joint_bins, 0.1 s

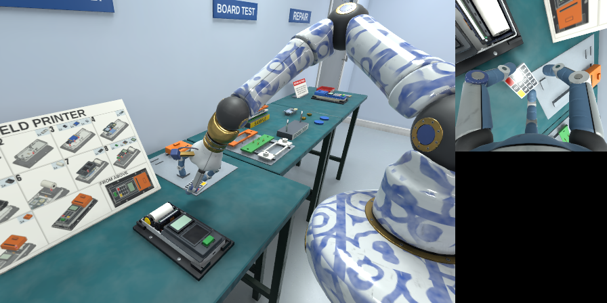R joints 62 64 65 123 64 -45 -38, 554 -82 79, 49 -6 -87, 33 -91 25, 54, tips 0 -37 146, 26 15 145, -32 20 146. Torso joints 579. Base. Camera 243 422 469, 33 -83 -45, -92 -38 2

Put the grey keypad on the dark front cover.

119 128 133 138 127 113 149 72 128 128 128 128 128 128 128 128 128 128 128 128 128
